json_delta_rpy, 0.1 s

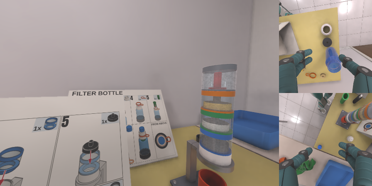R 302 -383 337, 0 0 -100, 80 60 0, 68, tips 0 -43 145, 12 42 146, -12 42 146. L 258 582 183, 3 0 -100, 2 100 0, 70, tips 0 44 145, 12 -43 147, -12 -43 146. Base. Camera 196 -12 280, 99 -13 -7, -13 -99 0

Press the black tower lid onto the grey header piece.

{"left": {"position": {"x": -1.1, "y": 1.3, "z": -16.1}, "rotation": {"roll": 0.3, "pitch": -0.5, "yaw": 3.3}}}
